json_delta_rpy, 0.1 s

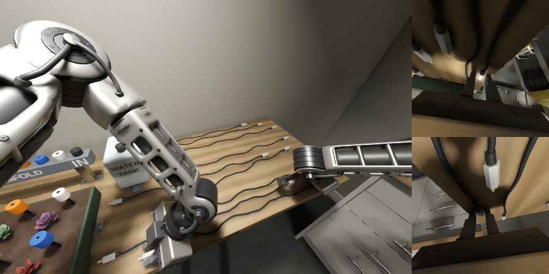R 395 -374 16, 22 -61 -76, 94 33 0, 21. L 203 133 16, -24 60 -77, -93 -38 0, 21. Base. Head 0 40. Camera 123 1 439, 77 0 -64, 0 -100 0

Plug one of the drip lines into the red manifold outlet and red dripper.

{"right": {"position": {"x": 0.0, "y": 1.0, "z": 2.0}}, "left": {"position": {"x": 0.0, "y": -1.0, "z": 2.0}}}
